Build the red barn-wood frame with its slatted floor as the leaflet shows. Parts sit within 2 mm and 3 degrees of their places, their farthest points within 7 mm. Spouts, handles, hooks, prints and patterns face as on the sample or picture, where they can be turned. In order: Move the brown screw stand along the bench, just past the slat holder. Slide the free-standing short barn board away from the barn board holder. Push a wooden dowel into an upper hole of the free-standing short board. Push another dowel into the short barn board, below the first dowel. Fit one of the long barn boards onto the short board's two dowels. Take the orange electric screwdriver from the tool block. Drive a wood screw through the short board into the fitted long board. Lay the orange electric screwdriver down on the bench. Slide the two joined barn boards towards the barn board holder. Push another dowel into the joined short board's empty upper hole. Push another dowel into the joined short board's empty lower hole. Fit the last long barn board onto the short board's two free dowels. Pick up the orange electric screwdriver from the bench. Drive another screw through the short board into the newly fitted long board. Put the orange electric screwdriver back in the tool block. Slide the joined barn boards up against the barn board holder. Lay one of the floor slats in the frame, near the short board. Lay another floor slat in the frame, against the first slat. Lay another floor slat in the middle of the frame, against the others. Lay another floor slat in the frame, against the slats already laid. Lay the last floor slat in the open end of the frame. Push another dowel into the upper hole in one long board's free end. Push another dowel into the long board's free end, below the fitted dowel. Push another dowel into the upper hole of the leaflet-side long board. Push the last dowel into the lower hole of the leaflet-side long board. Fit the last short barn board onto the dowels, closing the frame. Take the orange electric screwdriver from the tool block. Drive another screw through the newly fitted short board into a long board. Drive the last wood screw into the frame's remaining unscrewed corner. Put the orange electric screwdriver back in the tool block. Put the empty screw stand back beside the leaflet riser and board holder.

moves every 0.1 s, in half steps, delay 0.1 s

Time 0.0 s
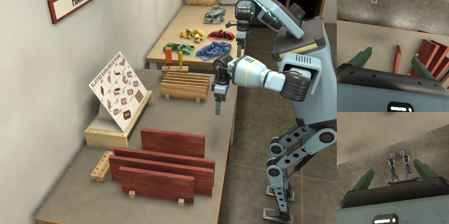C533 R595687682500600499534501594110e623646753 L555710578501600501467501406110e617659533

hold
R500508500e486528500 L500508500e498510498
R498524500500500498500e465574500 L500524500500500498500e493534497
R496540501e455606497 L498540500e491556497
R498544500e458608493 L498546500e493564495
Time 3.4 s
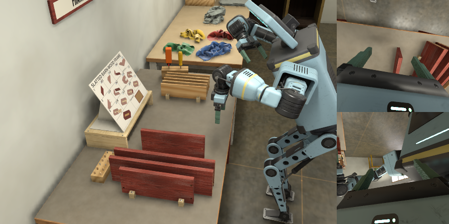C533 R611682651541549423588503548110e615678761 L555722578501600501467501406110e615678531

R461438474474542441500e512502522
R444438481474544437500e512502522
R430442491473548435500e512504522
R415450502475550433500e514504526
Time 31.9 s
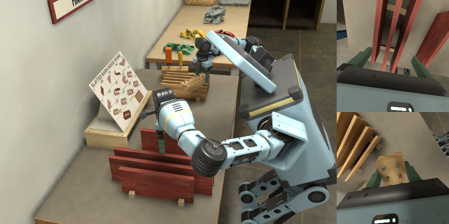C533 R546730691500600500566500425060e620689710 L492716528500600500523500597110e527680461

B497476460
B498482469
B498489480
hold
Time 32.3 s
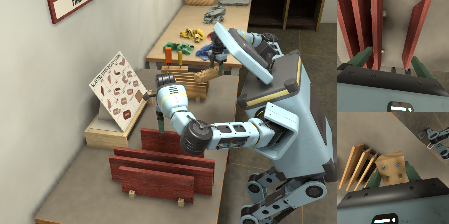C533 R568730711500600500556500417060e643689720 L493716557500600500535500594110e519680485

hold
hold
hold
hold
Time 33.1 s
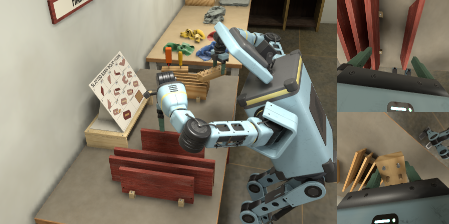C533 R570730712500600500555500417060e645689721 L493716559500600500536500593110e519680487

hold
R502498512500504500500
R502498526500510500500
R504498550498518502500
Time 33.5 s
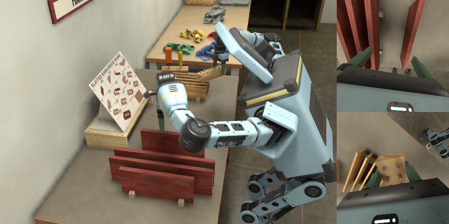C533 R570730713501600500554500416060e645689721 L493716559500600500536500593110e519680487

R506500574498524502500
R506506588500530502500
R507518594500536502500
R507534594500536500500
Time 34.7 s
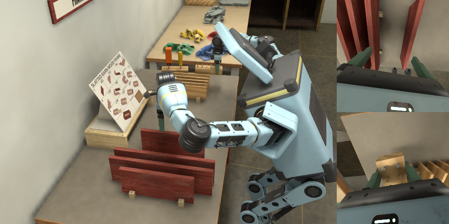C533 R575756765500600499485499401060e638695721 L493716559500600500536500593110e519680487

R504576548502506500500
R501560528
R498538512500500502500
R499522504
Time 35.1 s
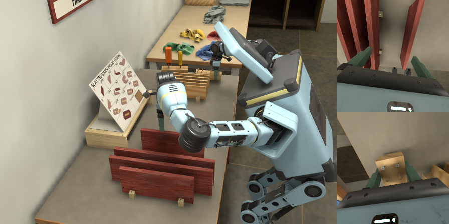C533 R576772775501600499477500403060e628701721 L493716559500600500536500593110e519680487

R498516502
R498510500
R498506498
hold
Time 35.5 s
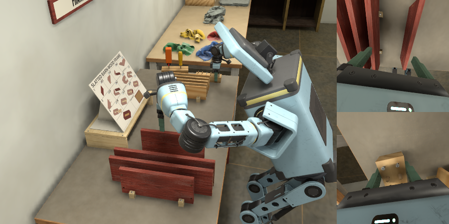C533 R576776776500600499477500403060e626703721 L494716559500600500536500593110e519680487

hold
hold
hold
hold
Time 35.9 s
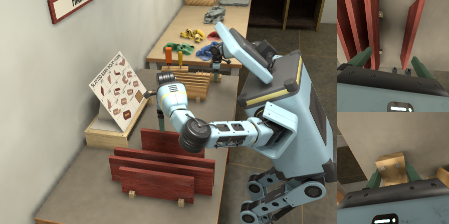C533 R576776776501600499477500403060e626703721 L494716559500600500536500593110e519680487

hold
R500506498500500502519
hold
hold
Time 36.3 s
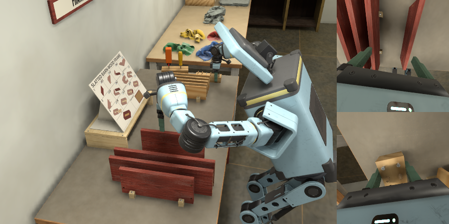C533 R576776776501600500477500403061e626703721 L494716559500600500536500593110e519680487

R500502500
hold
R500492500
R500476500
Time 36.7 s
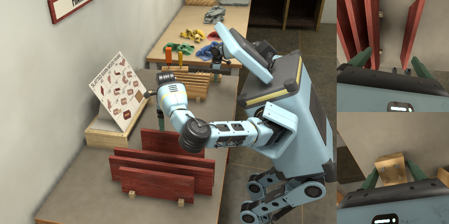C533 R576776776500600500477500403079e626703721 L494716559500600500536500593110e519680487

R500452500
R502428498
R503416491e525464502
R506416485e533466501
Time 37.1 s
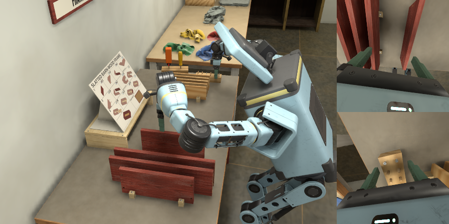C533 R576766776500600500477500403079e629699721 L493716559500600500536500593110e519680487

R508428485e528476499
R506450487e518484499
R503474491
R502492498
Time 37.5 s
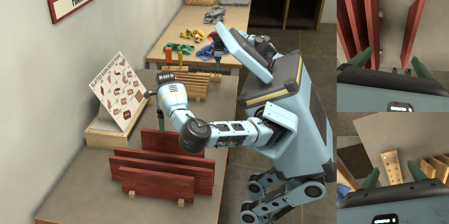C533 R577751772500600500477500403079e635693721 L494716559500600500536500593110e519680487

R500498500
hold
hold
hold
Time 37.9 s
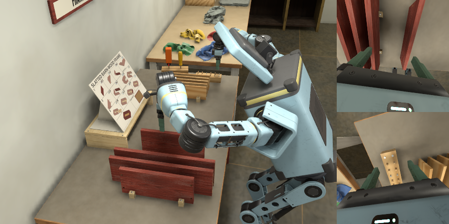C533 R577750772500600500477500403079e635693721 L493716559500600500536500593110e519680487

B499498498
B498491492
B496483484
B494476477
B493472473
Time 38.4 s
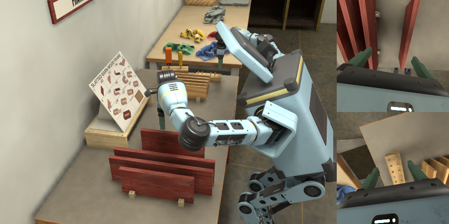C533 R584749776500600500475500403079e641693724 L495717564500600500539500592110e519680493

B493470472
B493471473
B494475477
B495481482
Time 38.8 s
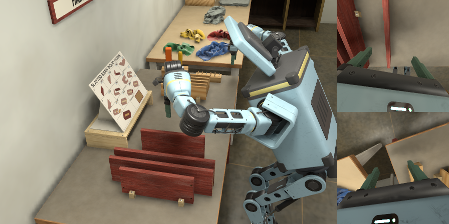C533 R609750790500600500467499406079e661693733 L503716587500600500546500589110e520680514

B497489489
hold
hold
hold
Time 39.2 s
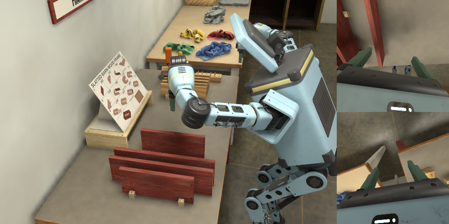C533 R621750796499600499463499407079e671693737 L507716597500600500549500587110e521680522

hold
hold
hold
hold
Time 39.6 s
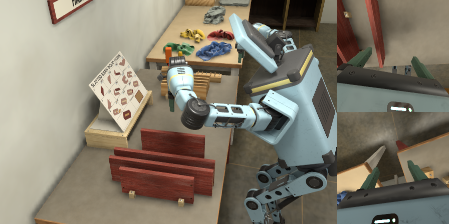C533 R620750795500600500463499407079e670693737 L507716596500600500549500587110e521680522

L497508494500498500460
L494516487500494500460
L488530476500488500460
L482546466500484500460
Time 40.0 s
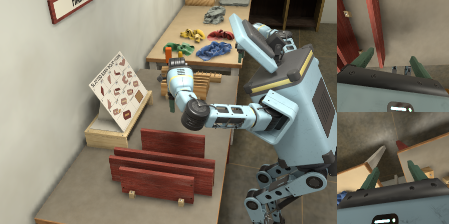C533 R620750795500600500463499407079e670693737 L506718595500600500548500588093e522681521

L477560455500478500471
L474568450500474500500
L476562453500476500500
L479552461500482500500
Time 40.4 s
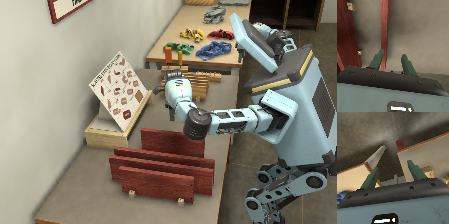C533 R620750795500600500463499407079e670693737 L501730586500600500533500594050e523687512

L486536474500488500500
L492522485500492500500
L497508492
hold
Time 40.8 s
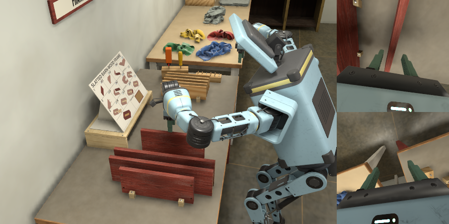C533 R620750795500600500463499407079e670693737 L498739580500600500523500597050e525691507

hold
hold
L500510500
L500522500
L500540500498502500500e498506500
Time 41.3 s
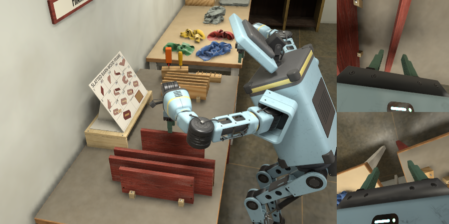C533 R620750795500600500463499407079e670693737 L498740579500600500523500597050e525692507

L500556500
L500566502
L500570500
L500562500
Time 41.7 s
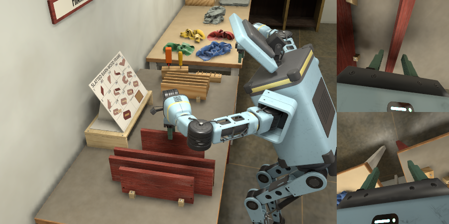C533 R620750795500600500463499407079e670693737 L498751580500600499524501597050e525695507

L500550500
L500532500
L500518500
hold
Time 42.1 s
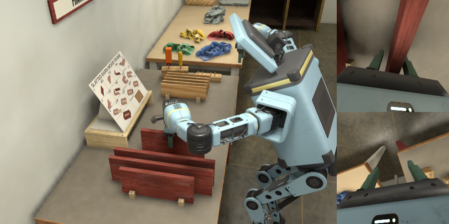C533 R620750795500600500463499407079e670693737 L498762580500600500524500597050e525699507

hold
L498500500500500500460
L500500500500500500460
L500500500500500500460
